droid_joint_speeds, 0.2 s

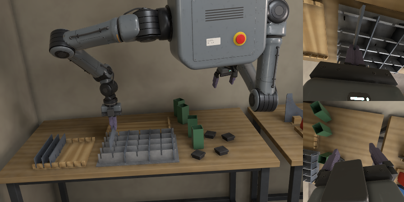R joints -14 -7 4 132 -24 -93 8, 407 -210 252, 43 4 -90, 15 -99 2, 94. L joints 72 73 -114 110 -51 -18 -69, 322 408 123, 1 1 -100, -18 -98 -1, 5. Torso joints 650. Base. Camera -1050 414 742, 93 -14 -34, -18 -98 -8

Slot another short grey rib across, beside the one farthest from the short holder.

[0.00, 0.00, 0.00, 0.00, 0.00, 0.00, 0.00, 0.00, -0.12, -0.37, 0.10, 0.42, -0.19, -0.39, 0.72, 1.00, 0.000, 0.000, 0.000, 0.00]
